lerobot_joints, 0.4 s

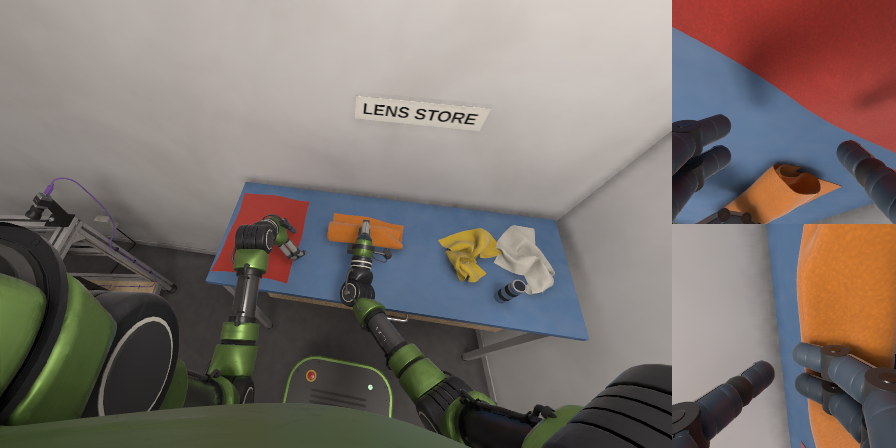R joints -39 -2 73 -129 -51 -49, 575 -3 908, 91 1 -42, -42 0 -91, 12, tips 0 -15 145, 12 14 147, -12 14 147. L joints 7 -12 110 6 -52 -151, 493 209 895, 21 -38 -90, 88 48 0, 72, tips 0 45 146, 12 -44 147, -12 -44 146. Torso joints 720. Base. Camera 99 12 1710, 51 9 -86, 17 -99 0
{"right_j1.pos": -39.2, "right_j2.pos": -1.7, "right_j3.pos": 72.6, "right_j4.pos": -129.5, "right_j5.pos": -51.0, "right_j6.pos": -48.9, "right_grip.pos": 10, "right_thumb_x.pos": 0.0, "right_thumb_y.pos": -15.2, "right_thumb_z.pos": 145.5, "right_index_x.pos": 11.5, "right_index_y.pos": 14.2, "right_index_z.pos": 146.8, "right_middle_x.pos": -11.5, "right_middle_y.pos": 14.2, "right_middle_z.pos": 146.7, "left_j1.pos": 7.4, "left_j2.pos": -11.5, "left_j3.pos": 109.6, "left_j4.pos": 5.6, "left_j5.pos": -52.1, "left_j6.pos": -150.7, "left_grip.pos": 57, "left_thumb_x.pos": 0.0, "left_thumb_y.pos": 45.0, "left_thumb_z.pos": 145.5, "left_index_x.pos": 11.5, "left_index_y.pos": -43.7, "left_index_z.pos": 146.6, "left_middle_x.pos": -11.5, "left_middle_y.pos": -43.6, "left_middle_z.pos": 146.4, "t1.pos": 719.6, "forward.pos": 0.0, "left.pos": 0.0, "turn_left.pos": 0.0}

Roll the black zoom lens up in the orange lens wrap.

{"right_j1.pos": -35.8, "right_j2.pos": 2.0, "right_j3.pos": 70.7, "right_j4.pos": -131.1, "right_j5.pos": -47.3, "right_j6.pos": -48.0, "right_grip.pos": 10, "right_thumb_x.pos": 0.0, "right_thumb_y.pos": -15.5, "right_thumb_z.pos": 145.6, "right_index_x.pos": 11.5, "right_index_y.pos": 14.4, "right_index_z.pos": 146.9, "right_middle_x.pos": -11.5, "right_middle_y.pos": 13.5, "right_middle_z.pos": 147.2, "left_j1.pos": 7.4, "left_j2.pos": -11.5, "left_j3.pos": 109.6, "left_j4.pos": 5.6, "left_j5.pos": -52.1, "left_j6.pos": -150.7, "left_grip.pos": 57, "left_thumb_x.pos": 0.0, "left_thumb_y.pos": 45.6, "left_thumb_z.pos": 145.5, "left_index_x.pos": 11.5, "left_index_y.pos": -44.1, "left_index_z.pos": 146.6, "left_middle_x.pos": -11.5, "left_middle_y.pos": -44.0, "left_middle_z.pos": 146.4, "t1.pos": 719.6, "forward.pos": 0.0, "left.pos": 0.0, "turn_left.pos": 0.0}
